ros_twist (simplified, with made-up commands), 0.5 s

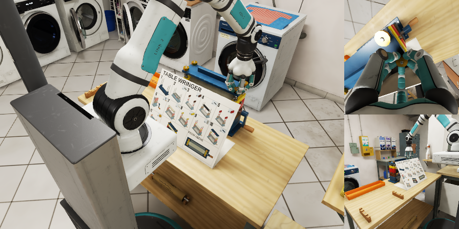R 607 -70 259, 0 0 -100, -100 -4 0, 23, tips 0 -18 146, 18 -5 146, 13 16 146, -12 16 146, -18 -6 146. Base. Camera -221 -429 879, 56 50 -67, 66 -75 -1

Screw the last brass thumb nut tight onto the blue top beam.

twist: {linear: {x: 0.000, y: 0.000, z: -0.001}, angular: {x: 0.00, y: 0.00, z: 0.08}}
gripper: {position: 0.025}
thumb: {thumb_x: 0.000, thumb_y: -0.042, thumb_z: 0.025}
index: {index_x: 0.057, index_y: -0.012, index_z: 0.036}
middle: {middle_x: 0.041, middle_y: 0.044, middle_z: 0.037}
ring: {ring_x: -0.033, ring_y: 0.048, ring_z: 0.037}
little: {little_x: -0.052, little_y: -0.026, little_z: 0.036}
cmd_vel: {linear: {x: 0.000, y: 0.000}, angular: {z: 0.000}}
